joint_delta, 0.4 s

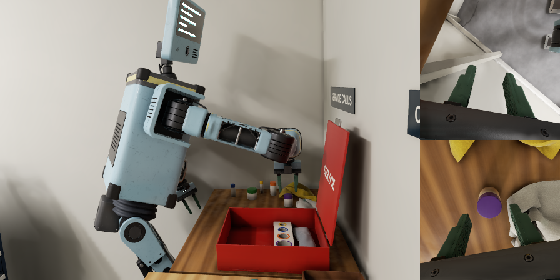R joints 87 26 -82 82 70 -85 -3, 531 -133 840, 1 0 -100, 86 -52 1, 55. L joints -17 32 -27 132 2 -60 -59, 202 182 707, 36 -21 -91, -91 13 -39, 39. Torso joints 461. Base. Camera -239 -1288 1285, 34 93 -16, 93 -36 -6

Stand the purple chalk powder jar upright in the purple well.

R485487495474488518491497 B500500500
